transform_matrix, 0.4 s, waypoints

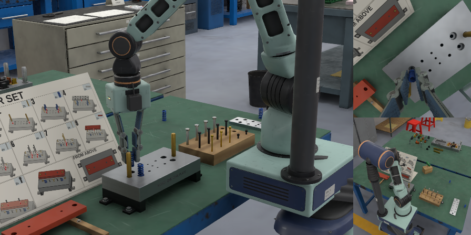R 333 242 935, 0 0 -100, -43 -90 0, 15. Base. Camera -624 1220 1484, 60 -73 -32, -77 -63 -1
matrix: 0.904 -0.427 -0.001 0.333 -0.427 -0.904 -0.004 0.242 0.001 0.004 -1.000 0.935; gripper: 0.015
base: 0.000 0.000 0.000

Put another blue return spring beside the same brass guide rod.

matrix: 0.904 -0.427 -0.002 0.333 -0.427 -0.904 -0.005 0.242 0.001 0.005 -1.000 0.932; gripper: 0.000
